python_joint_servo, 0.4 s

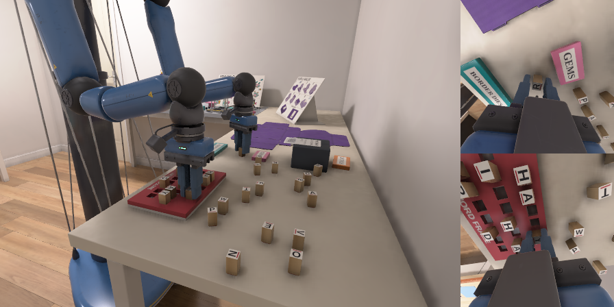R joints 5 10 93 0 -103 -96, 494 -249 36, 0 0 -100, 100 3 0, 17. L joints -14 10 91 0 -101 74, 488 114 29, 0 0 -100, 86 -50 0, 30. Torso joints 712. Base. Camera 752 -659 289, -35 88 -32, 93 38 2
right.servo_j([0.080, 0.169, 1.628, 0.000, -1.797, -1.681])
right.gripper.move(0.017)
left.servo_j([-0.244, 0.181, 1.589, 0.000, -1.769, 1.289])
left.gripper.move(0.030)
torso.move(0.712)
base.move(0.000, 0.000, 0.000)

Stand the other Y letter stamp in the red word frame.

right.servo_j([0.080, 0.169, 1.628, 0.000, -1.796, -1.680])
right.gripper.move(0.032)
left.gripper.move(0.000)
